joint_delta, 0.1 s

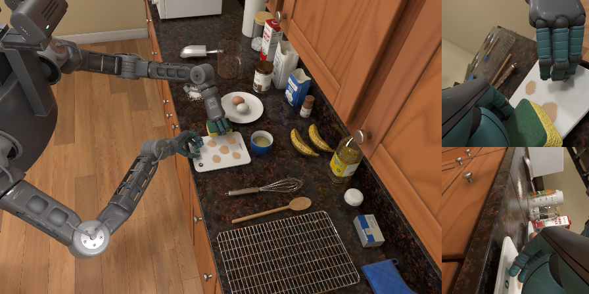R joints 55 22 -76 100 27 -41 -16, 560 103 32, 70 7 -71, 2 99 12, 29, tips 13 25 124, 21 69 125, 4 69 125, -12 70 122. L joints 45 36 -34 86 73 -68 -59, 648 198 68, 36 1 -93, -22 97 -8, 46, tips 16 -12 125, 21 -73 126, 4 -72 126, -13 -68 122. Torso joints 447. Base. Camera 635 -779 1099, 1 65 -76, 100 4 5

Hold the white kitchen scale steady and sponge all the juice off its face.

R498499497493502502500502t508500501i501502501m500499499r500500500 L503484491493479513516485t499494499i500502500m499503499r500502500 B500500500
